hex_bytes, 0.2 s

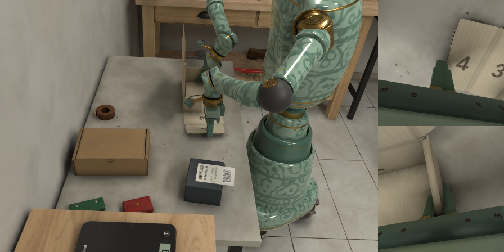R 82 889 1437, -51 86 -2, -4 -1 100, 9. L 115 882 1057, 1 99 -11, -5 11 99, 0. Base. Camera 911, 3 63 78, 100 -5 0

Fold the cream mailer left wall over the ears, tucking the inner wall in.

800800800800800800F1C7F983F7485E07FC803FFF800800800
